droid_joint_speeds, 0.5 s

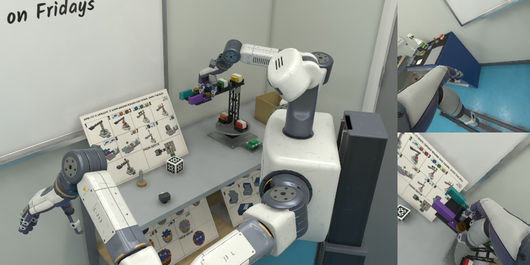R joints 60 113 -54 106 87 -62 29, 389 -613 296, 0 1 -100, 88 -47 -1, 15, tips 11 25 125, 20 67 126, 7 45 69, -10 41 62, -22 40 56. L joints 80 55 -52 100 65 -91 36, 599 309 332, 0 0 -100, -100 0 0, 96, tips 15 12 123, 21 -106 124, 4 -106 125, -13 -107 122, -28 -104 102. Torso joints 631. Base. Camera 121 1047 1039, 16 -86 -48, -98 -19 1

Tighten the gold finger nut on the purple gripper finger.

[0.00, 0.00, 0.00, 0.00, 0.00, 0.00, 0.00, 1.00, 0.010, 0.033, -0.003, -0.004, -0.036, -0.007, 0.000, 0.000, 0.000, 0.000, 0.000, 0.000, 0.000, 0.000, 0.000, 0.00, 0.00, 0.00, 0.00, 0.00, 0.00, 0.00, 0.00, 0.000, 0.000, 0.000, 0.000, 0.000, 0.000, 0.000, 0.000, 0.000, 0.000, 0.000, 0.000, 0.000, 0.000, 0.000, 0.000, 0.000, 0.000, 0.000]
